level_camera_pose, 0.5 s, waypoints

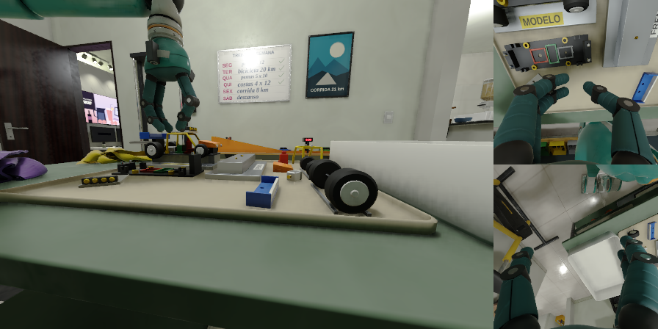R 304 -243 -58, 0 100 0, -83 0 56, 126, tips 0 -75 146, 12 74 147, -12 74 147. L -150 -29 339, 0 100 -1, 96 0 -29, 20, tips 0 20 143, 12 -18 145, -12 -18 145. Base. Head 34 9. Camera 935, 0 15 99, 100 0 0
R576439235500600500417500556126t500500500i500500500m500500500 L462493335500600499596500471020t500500500i500500500m500500500 B500500500 E500500

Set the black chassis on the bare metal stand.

L427508348500600499599500487031t500505501i500494501m500494501 E499500
